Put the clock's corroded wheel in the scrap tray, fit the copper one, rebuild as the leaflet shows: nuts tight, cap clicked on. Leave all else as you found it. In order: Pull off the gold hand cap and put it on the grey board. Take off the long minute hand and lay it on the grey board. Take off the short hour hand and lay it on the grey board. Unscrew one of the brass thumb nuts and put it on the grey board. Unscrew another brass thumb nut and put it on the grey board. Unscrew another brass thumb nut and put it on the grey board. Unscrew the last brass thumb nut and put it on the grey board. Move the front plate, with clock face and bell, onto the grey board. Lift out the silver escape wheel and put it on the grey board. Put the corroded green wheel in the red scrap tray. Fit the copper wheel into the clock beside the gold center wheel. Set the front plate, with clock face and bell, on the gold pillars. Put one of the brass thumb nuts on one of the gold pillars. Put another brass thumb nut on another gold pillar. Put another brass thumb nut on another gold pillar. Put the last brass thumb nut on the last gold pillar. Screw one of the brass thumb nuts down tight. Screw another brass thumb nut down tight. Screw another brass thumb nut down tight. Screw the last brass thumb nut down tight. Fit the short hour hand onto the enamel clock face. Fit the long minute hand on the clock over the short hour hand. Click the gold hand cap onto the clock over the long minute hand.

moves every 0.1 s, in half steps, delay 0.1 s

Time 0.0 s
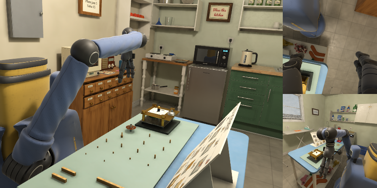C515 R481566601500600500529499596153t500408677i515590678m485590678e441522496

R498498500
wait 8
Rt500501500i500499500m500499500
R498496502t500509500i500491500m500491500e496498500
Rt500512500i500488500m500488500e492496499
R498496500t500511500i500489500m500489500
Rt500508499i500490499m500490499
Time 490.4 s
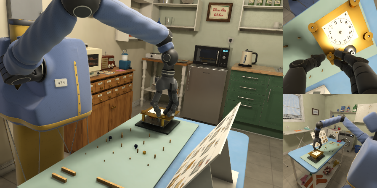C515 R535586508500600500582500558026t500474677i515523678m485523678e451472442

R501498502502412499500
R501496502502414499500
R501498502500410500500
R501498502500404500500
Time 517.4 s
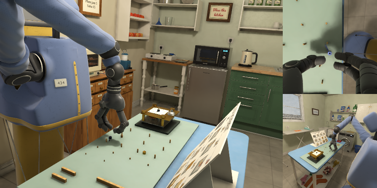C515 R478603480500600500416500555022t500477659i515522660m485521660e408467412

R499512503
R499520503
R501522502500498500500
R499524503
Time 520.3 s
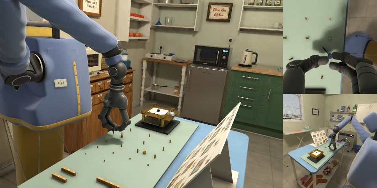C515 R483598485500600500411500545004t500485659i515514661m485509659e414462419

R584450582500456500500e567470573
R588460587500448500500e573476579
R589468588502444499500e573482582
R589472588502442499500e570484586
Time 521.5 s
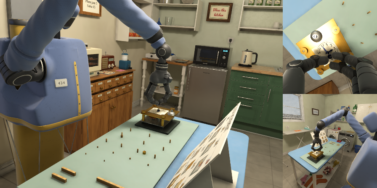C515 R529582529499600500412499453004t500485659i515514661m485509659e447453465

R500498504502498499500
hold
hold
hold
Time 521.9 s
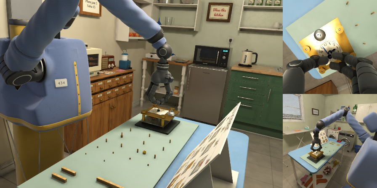C515 R530582530500600501413500451004t500485659i515513661m485509659e448453465

hold
hold
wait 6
R500504504498506501500
R500510504497512499500
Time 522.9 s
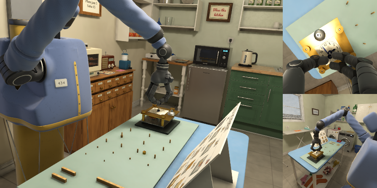C515 R530583530500600501412500452004t500485659i515513661m485509659e448453465

R502512506497514499500
R500510504498514501500
R500510504
R499510503500504500500
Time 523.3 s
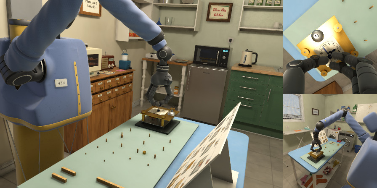C515 R531585531499600500408499460004t500485659i515513661m485509659e450455466

R498510504
R498508504
R499508503
R499510503
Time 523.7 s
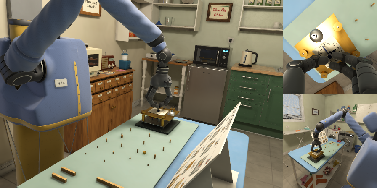C515 R531587531500600500408499461004t500485659i515514661m485509659e451456465

R499510503
R499510503
hold
hold
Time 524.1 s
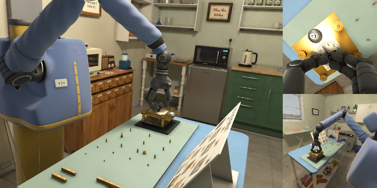C515 R530590531500600500408499461004t500485659i515514661m485509659e452458465

hold
hold
Rt500502500i500497499
Rt500501500i500499500
Rt500498500i500502500m500502500
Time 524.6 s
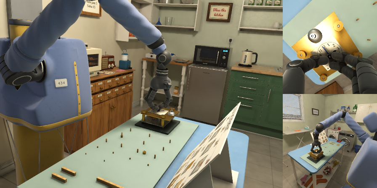C515 R530590531500600500408500461003t500485659i515514661m485509659e452458464

Rt500496500i500503500m500503500
Rt500495500i500505500m500505500
Rt500492500i500508500m500510501
Rt500495499i500506499m500510500
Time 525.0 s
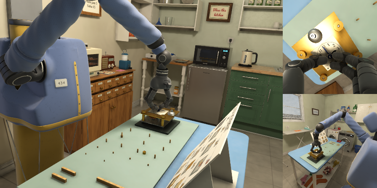C515 R531590531500600500408500461011t500481659i515517661m485512659e452458464

Ri500503499m500507500
Rt500499500m500504500
hold
R501496502
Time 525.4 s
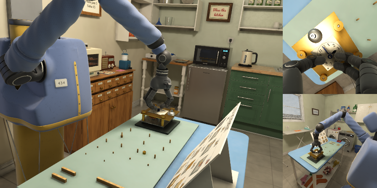C515 R531590531500600500408500461022t500477659i515522660m485521660e452458464

R501490502
R499480503
R499472503
R498470494499504498500e487484501
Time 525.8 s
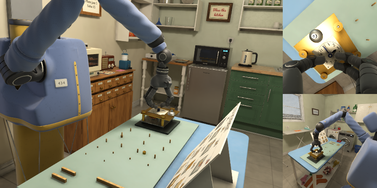C515 R531586531500600500408500461022t500477659i515522660m485521660e451456465

R494476480500514500500
R489486457500532500500
R486498429500554500500
R484508406498572501500
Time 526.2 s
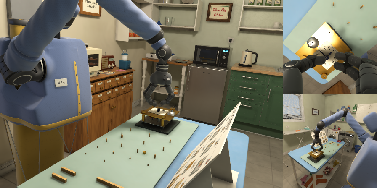C515 R529583521500600500401500484022t500477659i515522660m485521660e446456457

R479516392498584501500e470532415
R478520386498590501500e465536411
R478522386498592501500e464542409
R478526386498592501500e465544414
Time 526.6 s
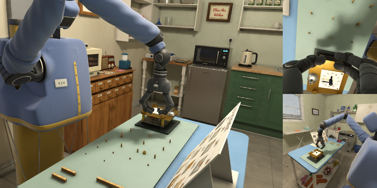C515 R525587500500600500408499540023t500477659i515522660m485521660e441461442

R478530386498592501500e462546417
R479528388497592499500e461546423
R478530391498592501500e461548427
R480530397498592501500
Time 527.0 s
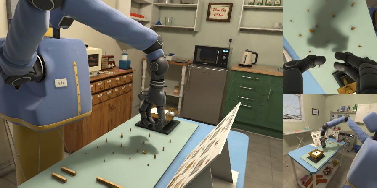C515 R521594475500600501455499589023t500477659i515522660m485522660e431471423

R482530407497590502500
R486524421496586500500e472544452
R488520439497578499500e477536463
R492514458497562499500e483528473
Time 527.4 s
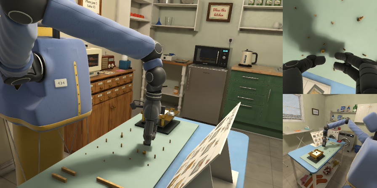C515 R517601453500600501526499596023t500477659i515522660m485522660e422482408

R494512475498542501500e493522481
R498506489498522501500e499514491
Re500508496
hold
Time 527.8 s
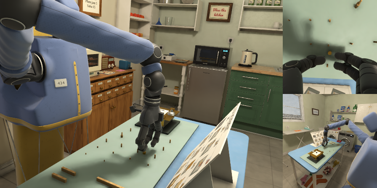C515 R516603449499600501546500589023t500477659i515522660m485522660e421485406

hold
R499498503500500500500
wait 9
R499502503499500498500
R498510504
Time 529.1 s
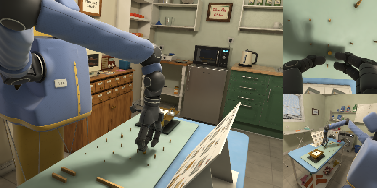C515 R516603449499600501546500589023t500477659i515522660m485522660e421485406

R498516504
R498518504
R499520503
R499518503
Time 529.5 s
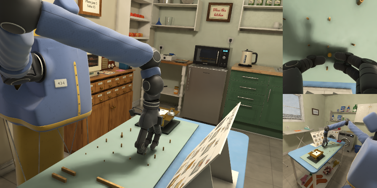C515 R516607450500600500546500589023t500477659i515522660m485522660e421488405

R499514503
R498508501
hold
R499500503
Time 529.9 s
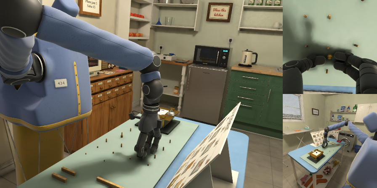C515 R516610450500600500546500589023t500477659i515522660m485522660e422490404

Rt500505500i500496500m500496501
Rt500506500i500495500
Ri500495500m500495500
Rt500504500i500495500m500495500
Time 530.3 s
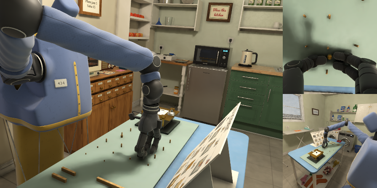C515 R516610450500600500546500589015t500481659i515518660m485519660e422490404

Rt500503500i500495500m500495500
Rt500503500i500495500m500495500
Rt500504500i500495500m500495500
Rt500499500i500500499m500495500
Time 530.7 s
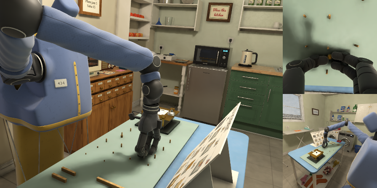C515 R516610450500600500546500589006t500485659i515513661m485512660e422490404

Rm500495500
Rt500501499i500498499m500500499
Rt500504498i500496499m500500499
Rm500500499
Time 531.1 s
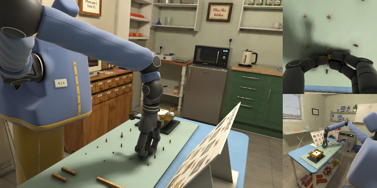C515 R516610450500600500546500589004t500485659i515513660m485509660e422490404

hold
Ri500496498
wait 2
R499486503e498490504
R500474504
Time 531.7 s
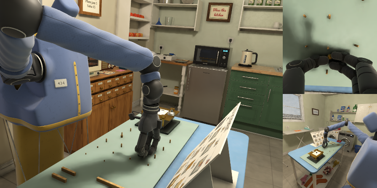C515 R516610450500600500546500589004t500485659i515513660m485509659e422489405

R503466517
R506466532
R512464556
R517460579500498500500
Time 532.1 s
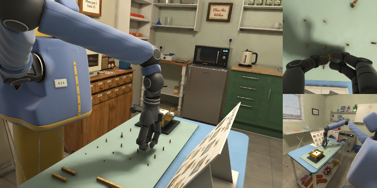C515 R517604454500600500546500589003t500485659i515513660m485509659e422486406

R522458599e546474547
R523456608498498501500e551470555
R524456613500496500500e552474557
R524458613e551480558
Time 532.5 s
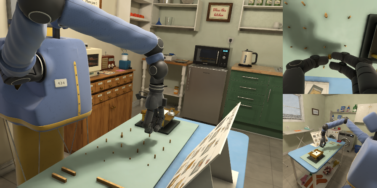C515 R522595476500600500544500590003t500485659i515513660m485509659e432480416

R524460613500498500500e553482561
R524464613500496500500e551476570
R526464616e543452587
R524466613500498500500e538456587
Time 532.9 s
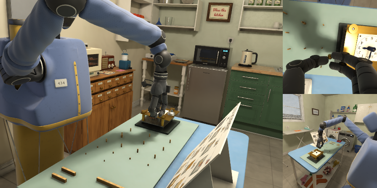C515 R528586503500600500542500591003t500485659i515513660m485509659e445470437

R520472603500498500500e538478571
R520480592502498499500e538494556
R516486575502498499500e530500545
R512490561e525502536
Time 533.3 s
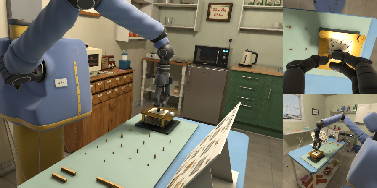C515 R532582521500600499541500591003t500485659i515513660m485509659e451467449

R506498539
R505502523
R502504511
hold
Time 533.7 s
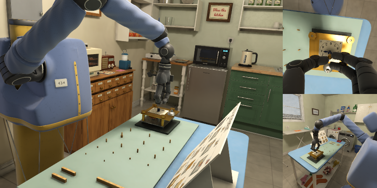C515 R533582528500600500540500591003t500485659i515513660m485509659e455467455

R499498503500498500500
hold
R499498503
hold
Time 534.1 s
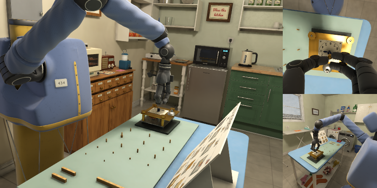C515 R533582528500600500540500592003t500485659i515513660m485509659e455467455

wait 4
Rt500503499i500495497
hold
hold
R499504503
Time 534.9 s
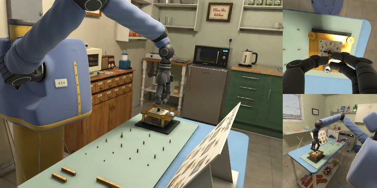C515 R533582528500600500540500592003t500485659i515513660m485509659e455467455

R499510503
R498514501
R498512501
R498510501
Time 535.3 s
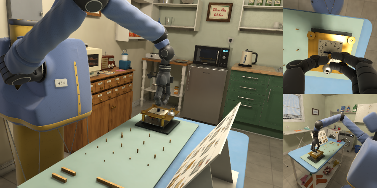C515 R533585528500600500540500592003t500485659i515513660m485509659e456469454

R499508503
R499508503
R499508503
hold
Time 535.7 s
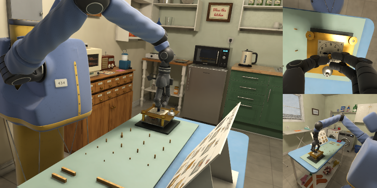C515 R533587528500600500540500592003t500485659i515513660m485509659e457470454

hold
hold
R499500503t500504498i500494497m500499499
R499502503t500507496i500491495m500496497
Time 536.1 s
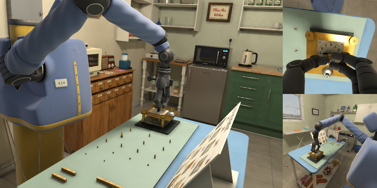C515 R533587528500600500540500592003t500485659i515513660m485509659e457470454

R499504503t500511494i500488494m500493496
R499506503i500488493
R498508504t500511494i500487493
R498510504m500498499
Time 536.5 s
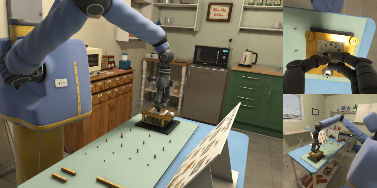C515 R533588528500600500540500592000t500486659i515513660m485503656e457471453

Rt500511494
R499508506m500499500
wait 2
R499504506
R499498506
R499496506
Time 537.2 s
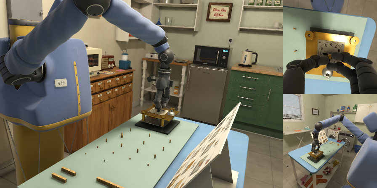C515 R533588528500600500540500592000t500486659i515513660m485502655e458471454

R498492504
R498490504
R499488506t500512493i500485492m500498500
R499488506
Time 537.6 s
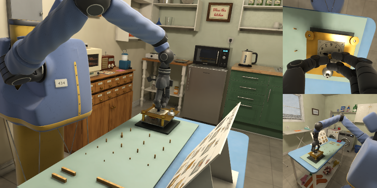C515 R533588528500600500540500592000t500486660i515513661m485501656e457471453

hold
Rt500514491i500484490m500498499
hold
Rt500511494i500487493
R499494506t500503498i500495498m500499500
Rt500499500i500501500m500501500
R499480506t500497500i500502500m500503500e495492503
R498462504t500500499i500501500m500501500e486480504
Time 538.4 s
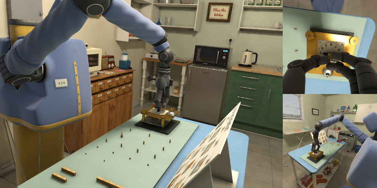C515 R533587528500600500540500592000t500486661i515513662m485501656e457470453

R490452504t500499500i500502500m500502500e481476500
R481452503501502502500t500494499i500507499m500513502e479478497
R472456504t500485500i500515498m500522503e476478492
R467458504500500500500t500479500i500521501m500528503
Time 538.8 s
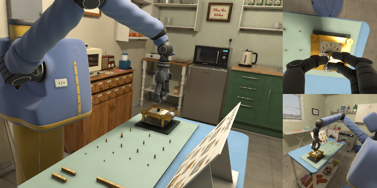C515 R530577528500600500540500591009t500482660i515517661m485508657e451464453

R464458506t500481506i500525514m500530515
R461458506t500475516i500524516m500529518
R461460506t500478515i500517511m500521514
R461462506i500512505m500514506
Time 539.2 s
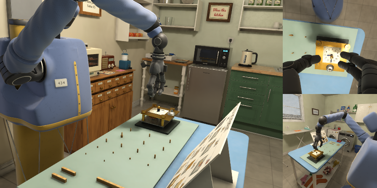C515 R522568529501600500540499592069t500454671i515547675m485545674e445459450

R461462506m500508502
R463464505m500505502e472480494
R470474505e479484497
R482484505
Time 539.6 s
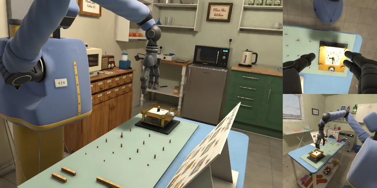C515 R514561530501600500540499592090t500443677i515555678m485555678e439454449

R493492504
hold
hold
hold
